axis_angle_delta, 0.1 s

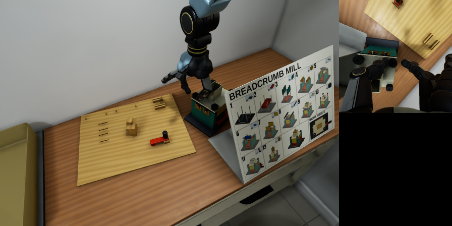R 692 12 146, 5 2 -100, 93 36 5, 32, tips 0 -30 176, 30 124 157, 0 26 178, -30 122 159. Base. Camera 220 311 653, 62 -25 -74, -45 -89 -8

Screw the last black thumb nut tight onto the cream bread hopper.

position: 0.2 -0.1 0.0; rotation: 0.00 -0.14 0.99 3.8; gripper: 1.6; thumb: 0.0 0.6 -0.1; index: 0.0 0.0 0.0; middle: 0.0 0.0 0.0; ring: 0.0 0.4 -0.3
